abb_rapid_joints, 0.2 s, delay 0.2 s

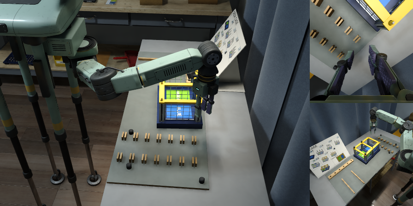R joints 66 107 -78 78 -75 105 -119, 740 -236 995, 0 0 -100, 71 71 0, 35. Torso joints 611. Base. Camera 636 -1171 1767, -6 78 -62, 100 8 0
MoveAbsJ [65.7,106.9,-78.2,77.8,-75.3,104.8,-119.2], vmax, fine, tool0;
g_MoveTo 34.8;
Set_torso [610.8];
Set_base [0.0,0.0,0.0];

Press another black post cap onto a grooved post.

MoveAbsJ [67.2,104.1,-81.3,67.5,-80.2,103.2,-132.4], vmax, fine, tool0;
